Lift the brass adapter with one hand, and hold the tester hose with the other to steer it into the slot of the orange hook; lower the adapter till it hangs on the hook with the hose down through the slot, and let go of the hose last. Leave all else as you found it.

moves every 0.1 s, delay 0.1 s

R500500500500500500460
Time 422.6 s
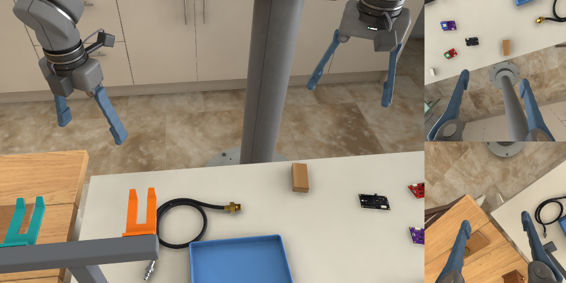C546 R437625377500600500593500463124e413573456 L565605382500600500407500537124e646551401

R503501499500501500460
R508502497500503500460
R518504494500507500500
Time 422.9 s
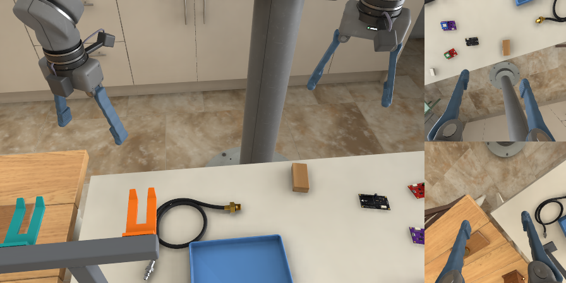C546 R437625377500600500593500463124e413573456 L565605382500600500407500537124e646551401

R528506490500512500460
R539508486500516500460
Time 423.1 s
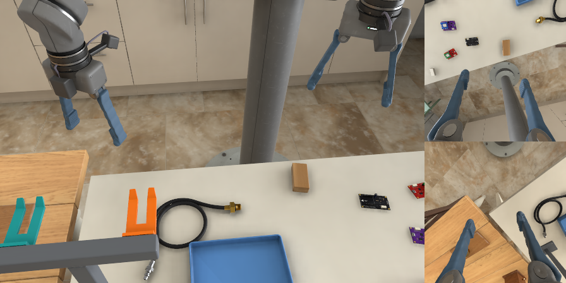C546 R440626376500600500592500460089e414573454 L565605382500600500407500537124e646551401

R548510483500520500461
R554512482500522500500
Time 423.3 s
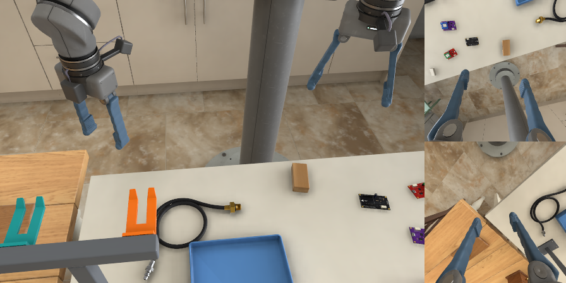C546 R446627374500600500588500452059e416573451 L565605382500600500407500537124e646551401

R556512481500523500500
R556512480499524500500e531505470
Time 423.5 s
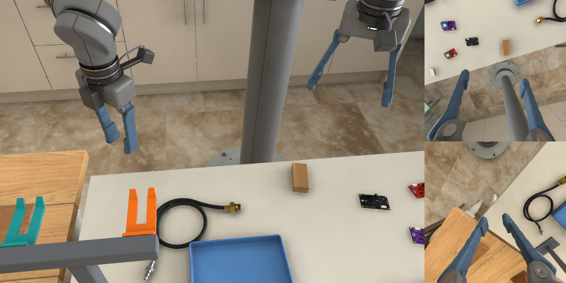C546 R455629371500600500580500441036e420573446 L565605382500600500407500537124e646551401

R557512480499524500500e534506470
R557513480499524500500
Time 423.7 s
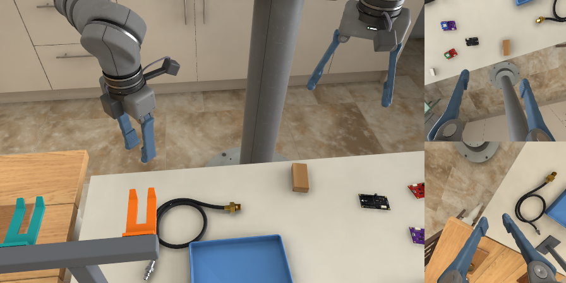C546 R465631367500600500571501430036e426573440 L565605382500600500407500537124e646551401

R557512480500523499500
R556513481500523500500
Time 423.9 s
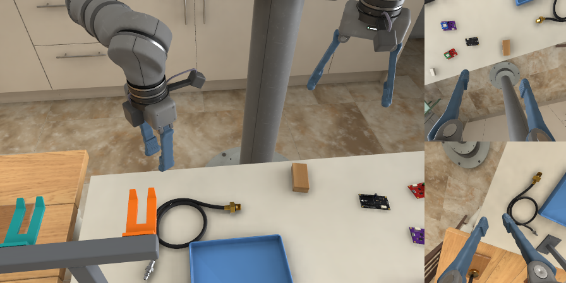C546 R475633364500600500560500420036e432574435 L565605382500600500407500537124e646550401

R556513480499523500500
R557515481499523500500
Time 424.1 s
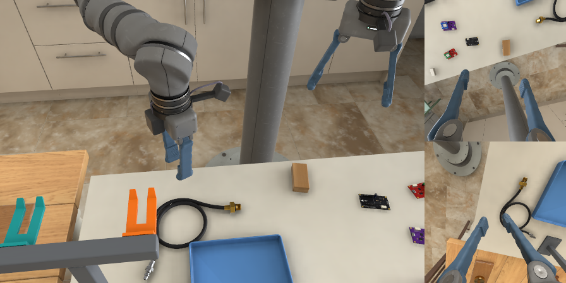C546 R484635360500600501548501412036e439574430 L565605382500600500407500537124e646550401

R557517480499523500500
R553518482499522500500
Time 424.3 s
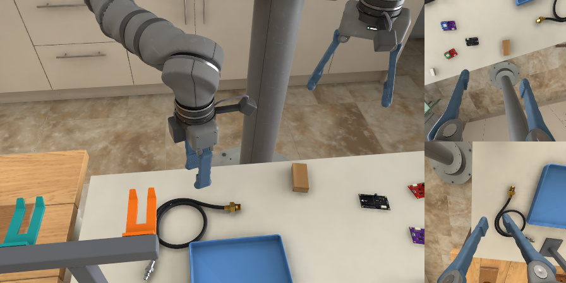C546 R494638357500600501535501406036e447575425 L565605382500600500407500537124e646550401

R548519484499520500500
R537516487499516500500
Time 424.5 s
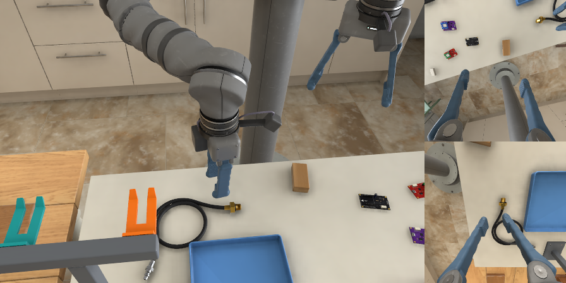C546 R504641354500600501522501403036e456575421 L565605382500600500407500537124e646550401

R527512490499511499500
R516507494499506500500
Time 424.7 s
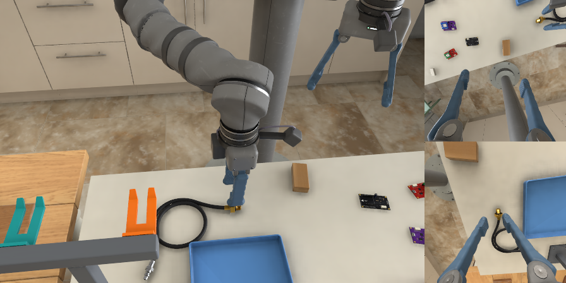C546 R511644351500600501511501401036e464576419 L565605382500600500407500537124e646550401

R507504498499503500500
hold
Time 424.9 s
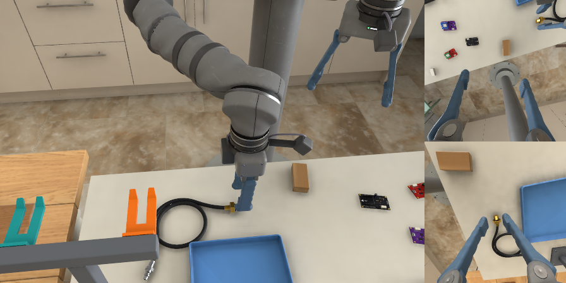C546 R515646350500600501507501400036e468576418 L565605382500600500407500537124e646551401

hold
hold
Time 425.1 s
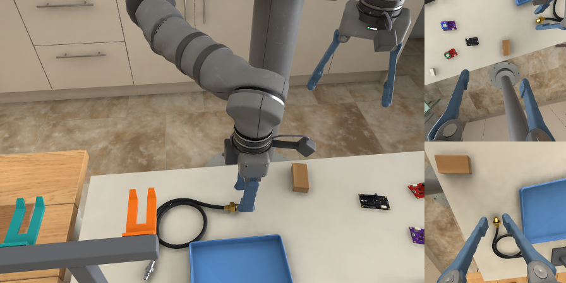C546 R515646350500600500506500400036e468577418 L565605382500600500407500537124e646551401

hold
R500503499
R500507499
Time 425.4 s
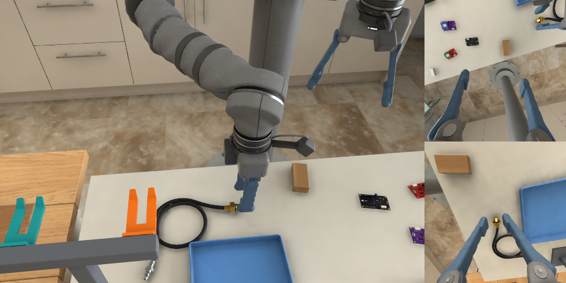C546 R515646350500600500506500400036e468577418 L565605382500600500407500537124e646551401

R499513499500500499500
R499517500
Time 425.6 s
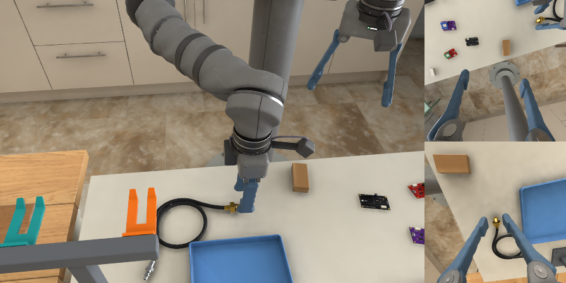C546 R515647350500600500506500400036e468577418 L565605382500600500407500537124e646551401

R499520500
R500519500
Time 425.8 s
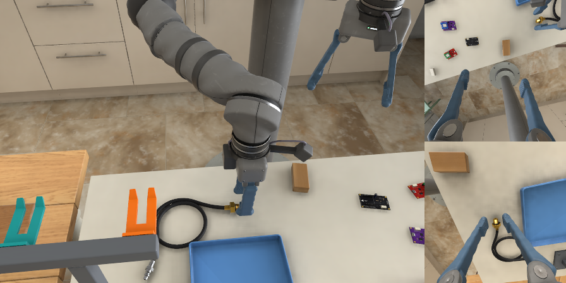C546 R515650350500600500506500400036e468579419 L565605382500600500407500537124e646551401

R500515500
R500510500
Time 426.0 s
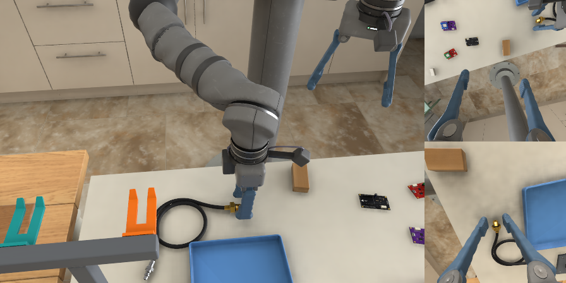C546 R515653349501600500506500400036e469580419 L565605382500600500407500537124e646551401

R500505500
hold
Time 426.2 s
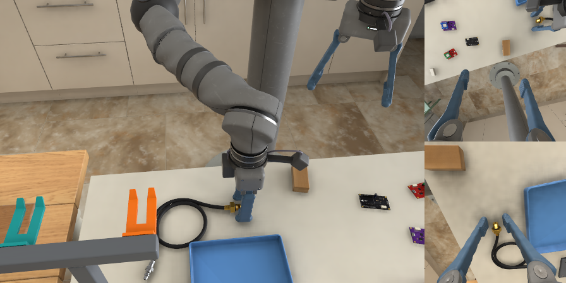C546 R515656350501600500506500400036e470581419 L565605382500600500407500537124e646551401

R500501500
R500500500500500500464
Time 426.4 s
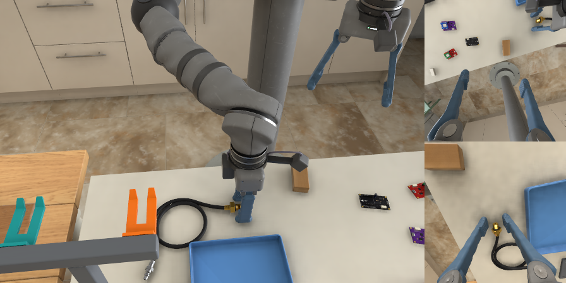C546 R515656350501600500506500400036e470582419 L565605382500600500407500537124e646551401

hold
hold
hold
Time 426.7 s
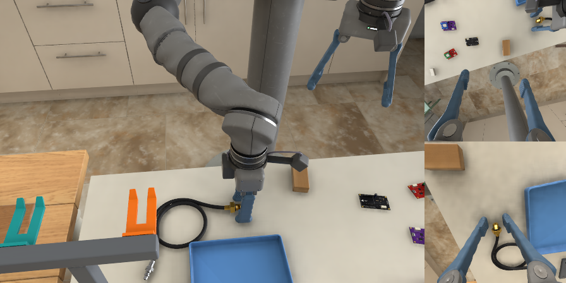C546 R515656350500600500506500400035e470582419 L565605382500600500407500537124e646551401

hold
hold
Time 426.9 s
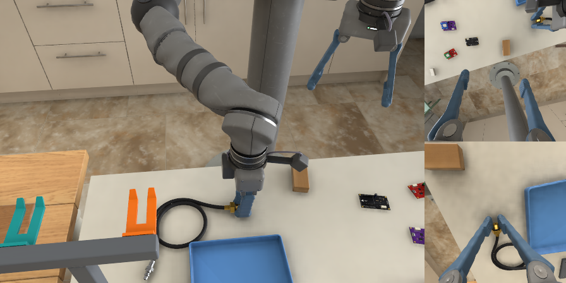C546 R515656350500600500506500400012e470582419 L565605382500600500407500537124e646551401

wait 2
R500495499499501498500
R499488499498502496500 L499500500
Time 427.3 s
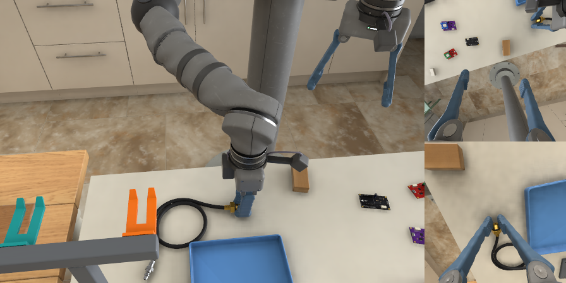C546 R515656350500600500506500400011e470582419 L565605382500600500407500537124e646551401

R497478497496504492500 L496500498498500501500
R494469495495506488500 L491499495496500502466
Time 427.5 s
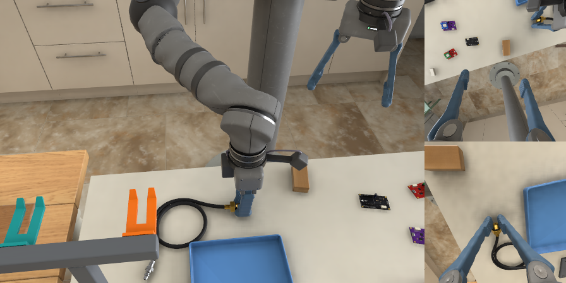C546 R515655349502600499505499400011e468581420 L565605382500600500407500537124e646551401

R490462492493507484500 L482498489492501504500
R487458490492508481500 L473497484488501506500
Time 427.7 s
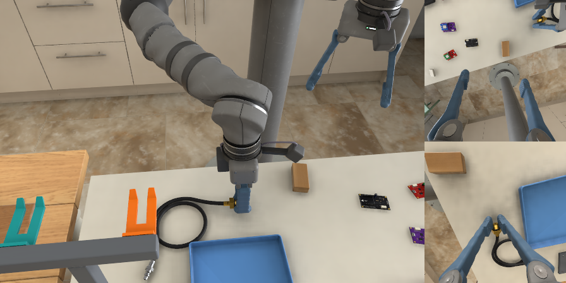C546 R514650349508600496501496400011e462581421 L564605382499600498407500537124e645551401

R485458488492509480500 L464496479484502508500
R484459487492510479500 L457495476481502509500
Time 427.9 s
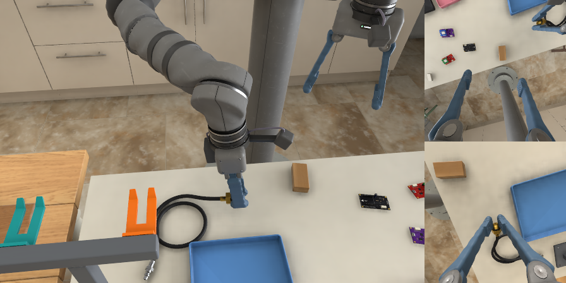C546 R512643347518598490496491400011e455580423 L560605379496600492407499538100e644552400

R483460486492510479500 L454494473480502510500e477519492
R481461486491510479500 L452495473479502510500e476523493
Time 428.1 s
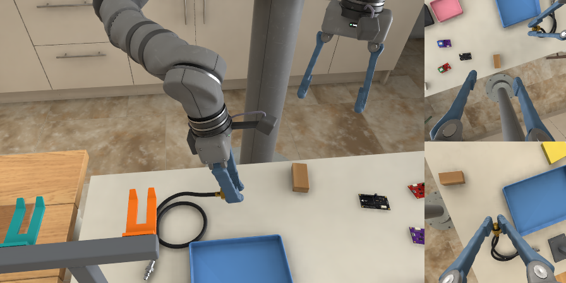C546 R510636345530594484489487401011e448580426 L553604375491598481408499539090e640554398

R481461486491510479500 L452494472478501511500
R481460486491510479500 L452494472478501511500
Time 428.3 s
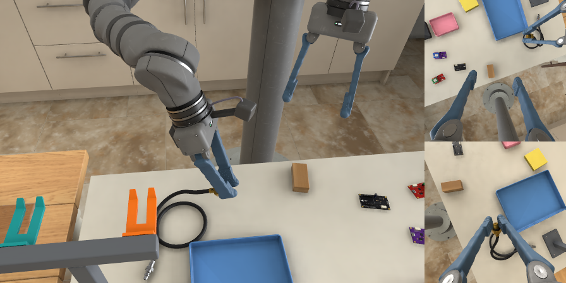C546 R506629342540589478481484403011e442580430 L545603370485594470408498540090e636557397

R482460486491510479500 L452493473478502511500
R482460486491509480500 L452493473478502511500
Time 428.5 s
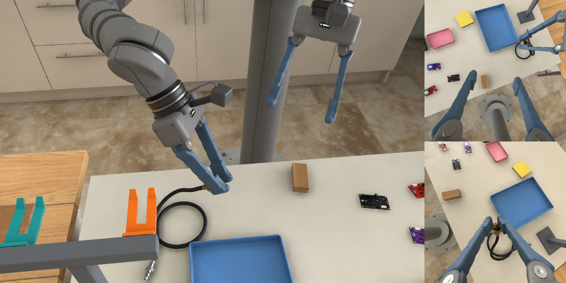C546 R503622340549582471473482405011e437581434 L536602365480589459409498541090e631561396

R482461486491510480500 L453493473478502511500
R481460486491510479500 L453493473478502511500
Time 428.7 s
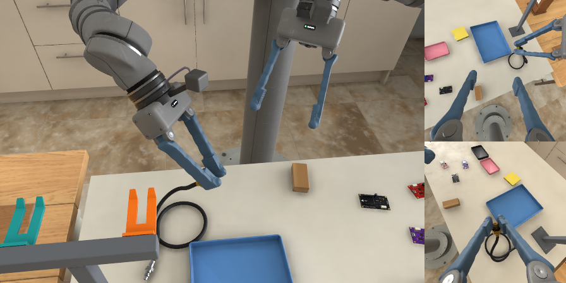C546 R500615337557574463465481408011e433583438 L528601360474581448409498542090e627565395

R481461486491510479500e489516518 L453493473478502511500
R481460486491510479500 L453493473478502511500
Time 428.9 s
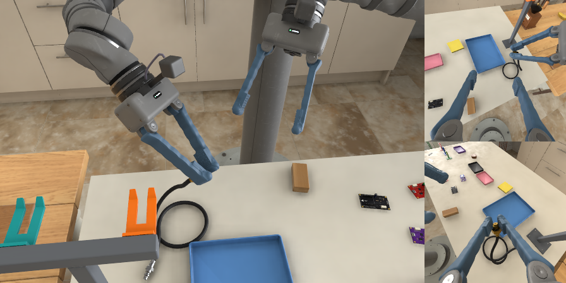C546 R497608335563564456458481411011e430584441 L520600356469573439410498543090e622570395

R481461486491510479500 L453493473478502511500
R481461486491510480500 L453493473477502511500
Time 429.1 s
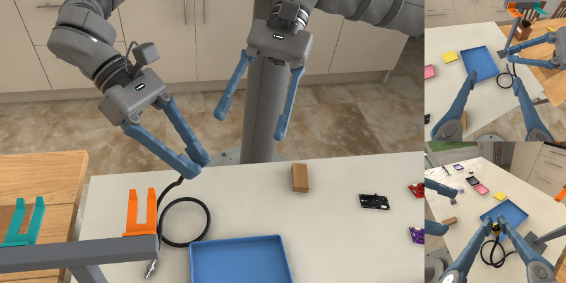C546 R494601333568554449450482415011e428587444 L512599351464562431411498545090e617574395

R481461486491510480500 L453493474477502511500
R481460486490510479500 L454493475478502510500e471516504
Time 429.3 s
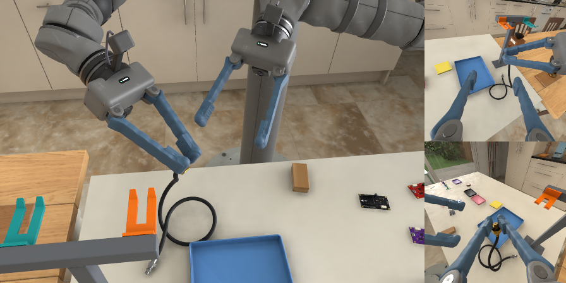C546 R490594330570542443443485419011e427589446 L504597346460551424411498546090e612578396

R480460487490510479500 L457493478480502509500e472512504
R480461487491510479500 L463494481482502508500e474509504
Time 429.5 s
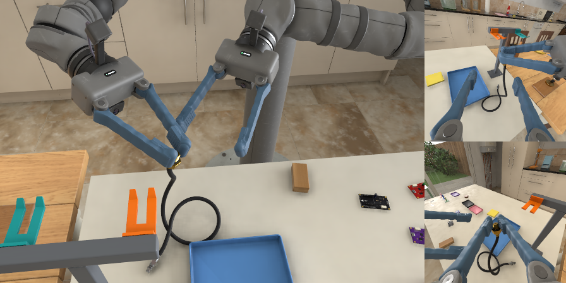C546 R487587328571531437437488423012e427592448 L495596342456538418412498547090e607581397

R482464488492509481500 L472496485486502507500
R484468489493508484500 L481498490490502505500
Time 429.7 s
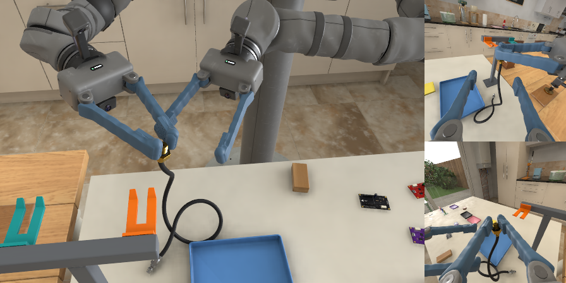C546 R484581325570518431431492428012e428594449 L488595338454527415412500548090e602583397

R488477492494506488500 L490499494
R491483495496505491500
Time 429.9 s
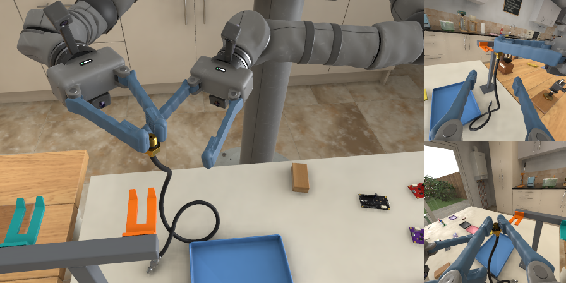C546 R481575323568508427427496431012e429596450 L485594336453520414412500548090e599584398

hold
R498496499
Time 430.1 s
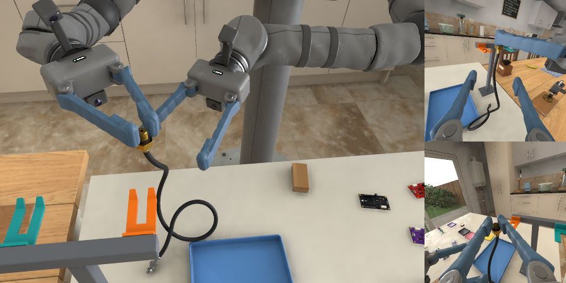C546 R479571322566502425425499434012e429598450 L483594335452518414413500549090e598584398

hold
hold
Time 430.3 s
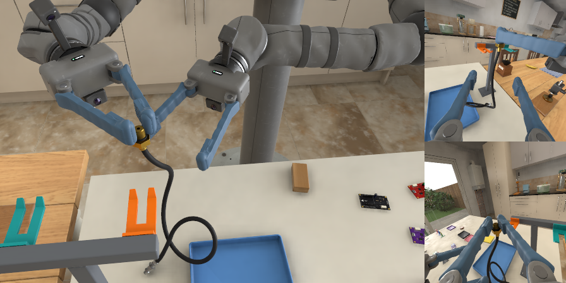C546 R478570322565500424424500435012e430598450 L483594335452517414413500549090e598584398

hold
hold
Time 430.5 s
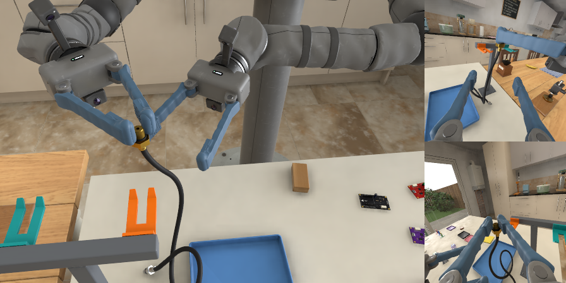C546 R478570322565500424424500435012e430598450 L483594335452517414413500549090e598584398

hold
hold
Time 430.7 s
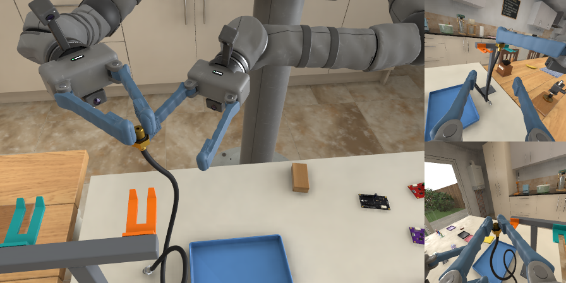C546 R478570322565500424424500435012e430598450 L484594335452517414413500549090e598584398

hold
hold
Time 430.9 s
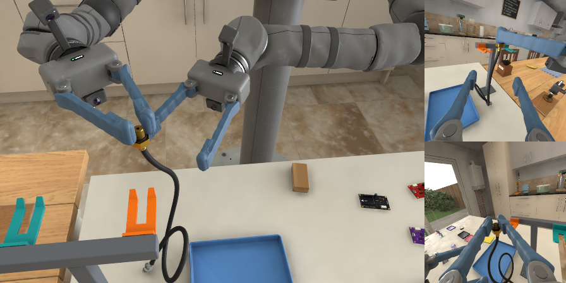C546 R478570322565500424424500435012e430598450 L484594335452517414413500549090e598584398

hold
hold
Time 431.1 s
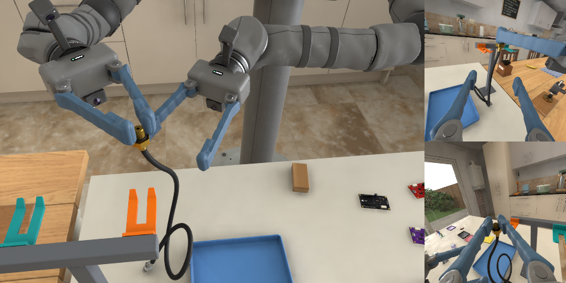C546 R478570322565500424424500435012e430598450 L484594335452517414413500549090e598584398

hold
hold
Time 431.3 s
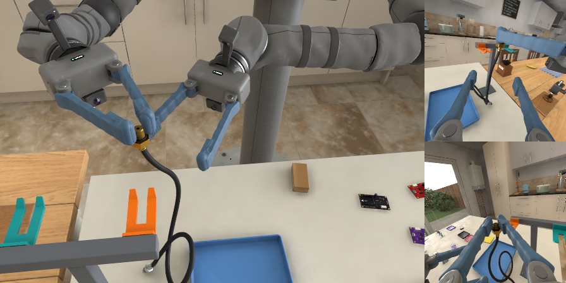C546 R478570322565500424424500435012e430598450 L484594335452517414413500549090e598584398

hold
hold
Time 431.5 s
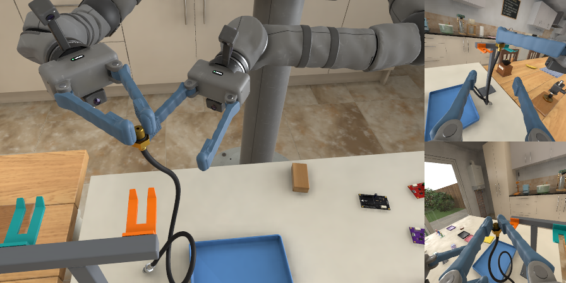C546 R478570322565500424424500435012e430598450 L484594335452517414413500549090e598584398

hold
hold
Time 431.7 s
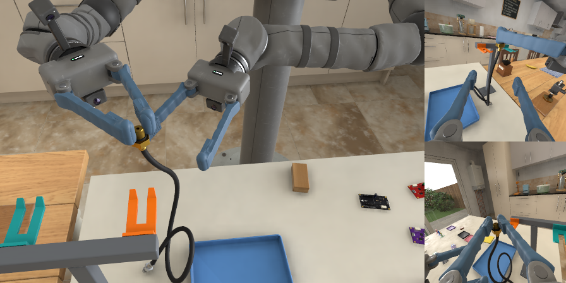C546 R478570322565500424424500435012e430598450 L484594335452517414413500549090e598584398

hold
hold
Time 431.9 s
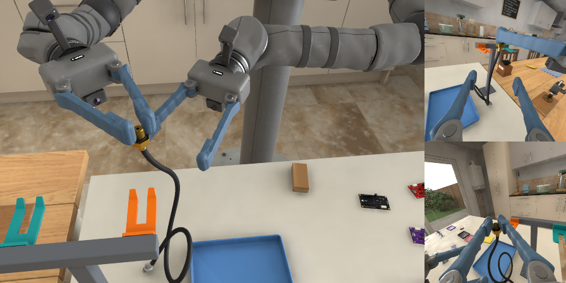C546 R478570322565500424424500435012e430598450 L484594335452517414413500549090e598584398

hold
hold
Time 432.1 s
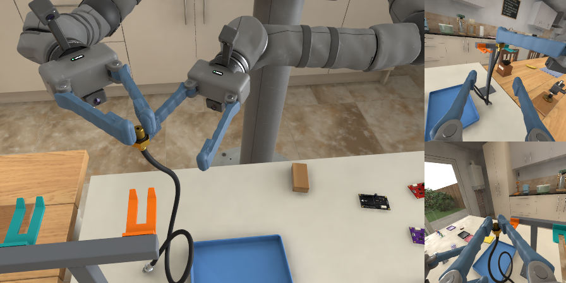C546 R478570322565500424424500435012e430598450 L484594335452517414413500549090e598584398

hold
hold
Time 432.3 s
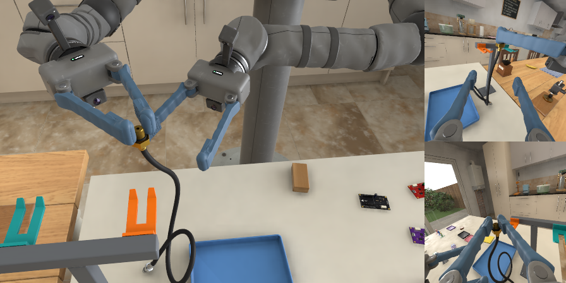C546 R478570322565500424424500435012e430598450 L484594335452517414413500549090e598584398

hold
hold
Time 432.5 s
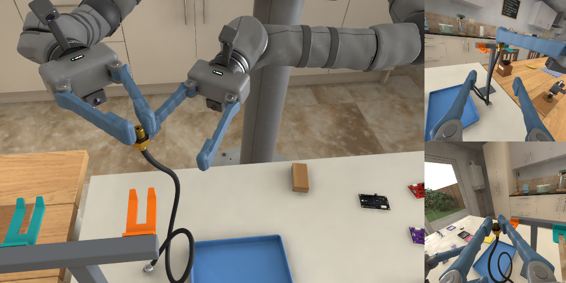C546 R478570322565500424424500435012e430598450 L484594335452517414413500549090e598584398

hold
L499500495500500500466
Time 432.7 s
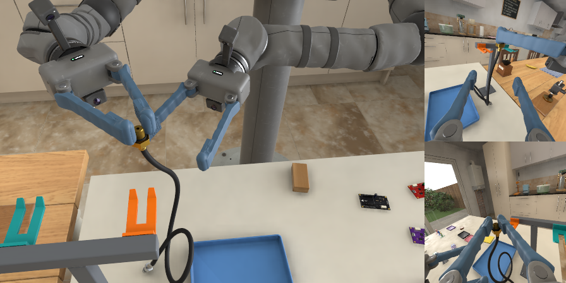C546 R478570322565500424424500435012e430598450 L484594335452517414413500549090e598584398

L497500489
L493501481
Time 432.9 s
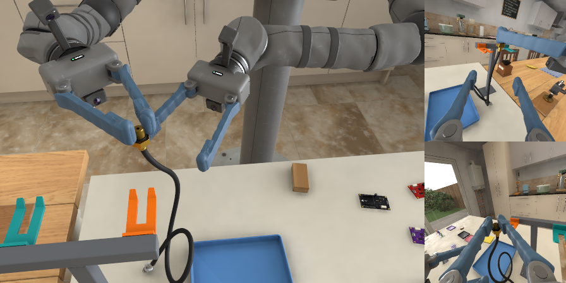C546 R478570322565500424424500435012e430598450 L483594334452517414413500549090e598584398

L489502478
L489503480e485492499
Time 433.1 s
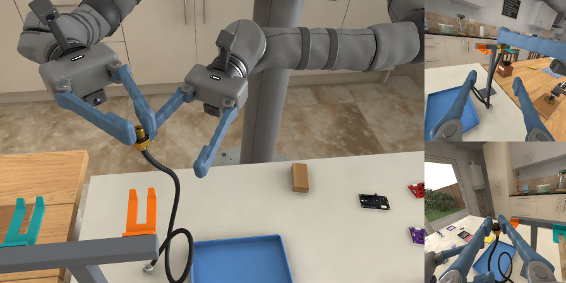C546 R478570322565500424424500435012e430598450 L482594331452517414413500549090e597583398

L490503486
L495502492
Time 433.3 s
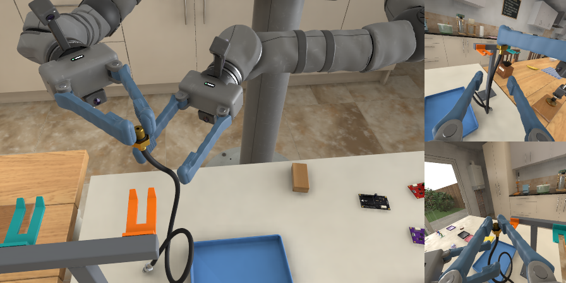C546 R478570322565500424424500435012e430598450 L480595327452517414413500549056e594582398

hold
L499500499
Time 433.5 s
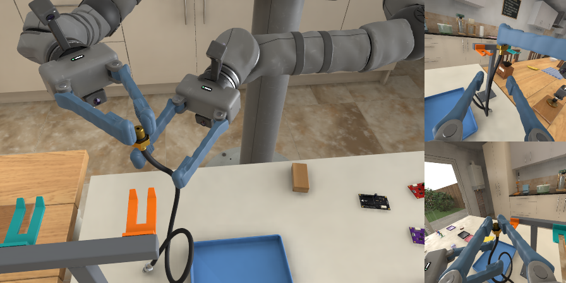C546 R478570322565500424424500435012e430598450 L479595326452517414413500549056e593581398

L500500500500500500460
L500500500500500500460
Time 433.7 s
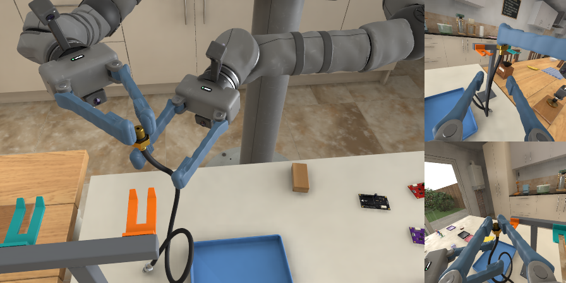C546 R478570322565500424424500435012e430598450 L479595326452517414413500549056e593581398

L500500500500500500460
L500500500500500500460
